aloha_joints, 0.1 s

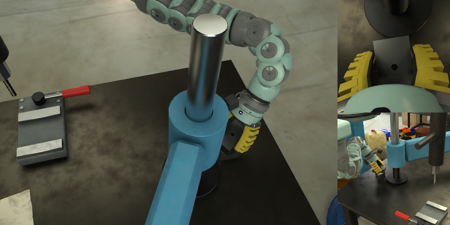R joints -98 23 -19 6 -47 -35 -81, 95 455 73, 50 26 -82, 44 -90 -1, 48. Torso joints 618. Camera 336 800 703, -15 -58 -80, -97 25 0
[-1.719, 0.408, -0.328, 0.109, -0.816, -0.616, -1.420, 0.55, 0.618]

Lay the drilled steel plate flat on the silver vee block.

[-1.748, 0.423, -0.298, 0.098, -0.756, -0.615, -1.390, 0.43, 0.618]
